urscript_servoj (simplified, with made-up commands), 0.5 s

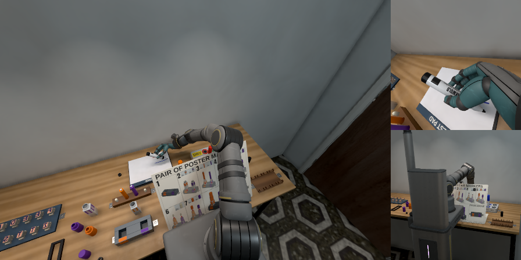R joints 26 66 28 78 46 50 -28, 549 135 93, -41 84 -35, 88 27 -38, 15, tips 12 25 104, 21 52 105, 5 52 105. Torso joints 586. Base. Camera 17 128 762, 67 -27 -69, -38 -93 0
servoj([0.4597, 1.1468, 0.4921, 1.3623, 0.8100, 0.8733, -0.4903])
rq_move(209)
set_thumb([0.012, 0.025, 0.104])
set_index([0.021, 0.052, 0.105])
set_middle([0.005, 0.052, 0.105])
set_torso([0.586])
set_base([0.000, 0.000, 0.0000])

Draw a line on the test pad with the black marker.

servoj([0.4522, 1.1687, 0.4930, 1.3526, 0.8170, 0.8539, -0.4935])
rq_move(255)
set_thumb([0.014, 0.035, 0.101])
set_index([0.019, 0.046, 0.104])
set_middle([0.005, 0.048, 0.103])
set_base([0.000, 0.000, 0.0001])
